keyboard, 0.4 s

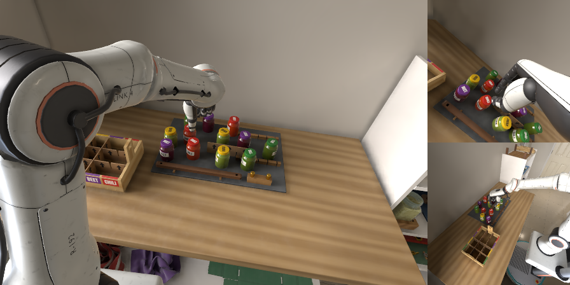R -35 547 698, -3 99 10, -5 -10 99, 1, tips 22 50 176, 22 83 178, 9 62 105, -14 57 94, -30 56 84. Base. Camera 743, 5 67 74, 100 -7 0

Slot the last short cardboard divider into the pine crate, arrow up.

> d89 f14 w18 k1 e13
